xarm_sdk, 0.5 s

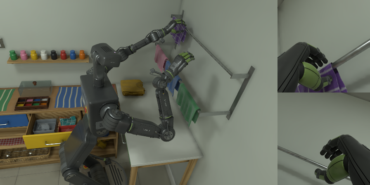R 502 -140 859, 97 23 -9, 9 2 100, 35, tips 15 22 124, 21 72 125, 4 72 125, -12 72 122, -28 75 110. L 714 249 889, 98 -16 -13, -13 3 -99, 31, tips 15 -24 124, 21 -70 125, 4 -70 125, -13 -69 122, -28 -71 110. Base. Camera -199 -962 1383, 36 71 -60, 92 -38 10
right.set_servo_cartesian([501.5, -139.5, 859.2, 95.3, -0.1, 103.4])
right.set_gripper_position(313)
right.move_thumb(15.0, 21.6, 124.4)
right.move_index(21.3, 72.2, 125.2)
right.move_middle(3.7, 71.7, 125.4)
right.move_ring(-12.1, 72.0, 122.0)
right.move_little(-27.5, 74.6, 109.5)
left.set_servo_cartesian([714.0, 249.1, 889.4, -97.7, 0.2, -99.2])
left.set_gripper_position(274)
left.move_thumb(14.8, -23.9, 124.2)
left.move_index(21.3, -69.8, 125.5)
left.move_middle(3.8, -69.8, 125.3)
left.move_ring(-12.6, -68.5, 121.6)
left.move_little(-27.6, -70.8, 109.7)
base.move(0.0, 0.0, 0.0)

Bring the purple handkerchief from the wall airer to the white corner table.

right.set_servo_cartesian([500.0, -139.1, 860.0, 95.2, -0.1, 103.4])
right.set_gripper_position(315)
right.move_thumb(15.2, 22.0, 124.4)
right.move_index(21.2, 71.8, 125.1)
right.move_middle(3.7, 70.9, 125.3)
right.move_ring(-12.0, 72.1, 122.0)
right.move_little(-27.6, 74.0, 109.5)
left.set_servo_cartesian([712.2, 250.1, 890.7, -97.6, 0.2, -99.2])
left.set_gripper_position(279)
left.move_thumb(14.9, -23.8, 124.2)
left.move_index(21.3, -70.0, 125.5)
left.move_middle(3.8, -69.7, 125.2)
left.move_ring(-12.6, -69.9, 121.6)
left.move_little(-27.1, -72.6, 109.5)
base.move(-0.1, 0.0, 0.0)
